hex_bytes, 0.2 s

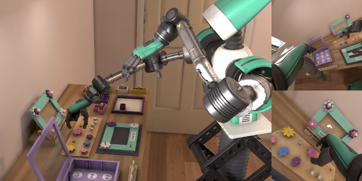R -243 770 1315, -2 100 -2, -100 -3 -10, 31, tips 15 15 125, 15 78 126, 6 44 75, -10 41 66, -21 39 60. L 34 429 1083, 0 100 0, 99 0 15, 96, tips 15 12 123, 21 -106 124, 4 -106 125, -13 -107 122, -28 -104 102. Camera 1617, 1 41 91, 100 -2 0

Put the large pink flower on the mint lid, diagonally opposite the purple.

7FF8068107F68017E2AD77FF80C800800800800800800800800800800800800800800800800800800800000800800800800800800800800800800800800800800800
